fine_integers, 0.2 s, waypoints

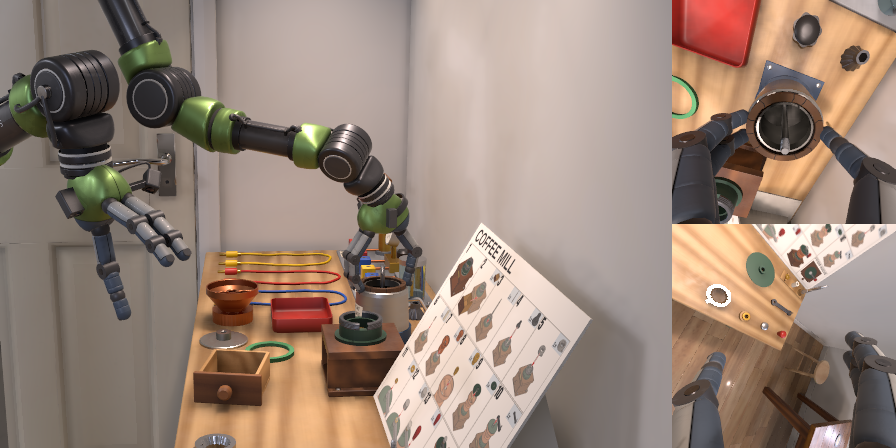R 448 -369 254, 59 -25 -77, 64 -45 63, 126, tips 0 -75 146, 12 74 147, -12 74 147. L 635 189 107, 0 0 -100, 85 53 0, 75, tips 0 47 145, 12 -45 147, -12 -44 147. Base. Camera 863 -1294 551, -20 95 -22, 98 21 1
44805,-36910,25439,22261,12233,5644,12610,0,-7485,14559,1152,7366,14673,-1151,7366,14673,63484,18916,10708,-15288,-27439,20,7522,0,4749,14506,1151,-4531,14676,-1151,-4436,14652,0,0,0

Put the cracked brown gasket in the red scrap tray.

44814,-36902,25437,22258,12234,5639,12610,0,-7483,14560,1152,7361,14675,-1151,7361,14675,63483,18963,11820,-15295,-27447,-15,6027,0,3906,14463,1152,-3781,14669,-1152,-3693,14594,-1,-1,0
